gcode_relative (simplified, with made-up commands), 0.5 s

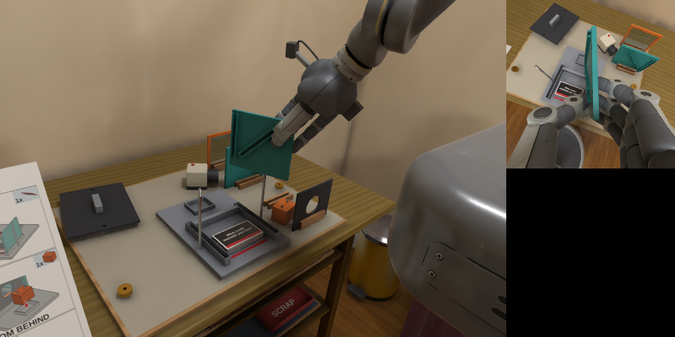R 520 -85 254, 55 17 -82, 36 -93 5, 2, tips 0 -11 175, 30 14 177, 0 14 178, -30 13 177. Base. Camera 59 363 504, 69 -57 -45, -61 -79 7

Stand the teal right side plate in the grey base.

G91 G1 X-5.5 Y9.2 Z-94.1 A0.1 B-0.2 C-18.2 S0.0
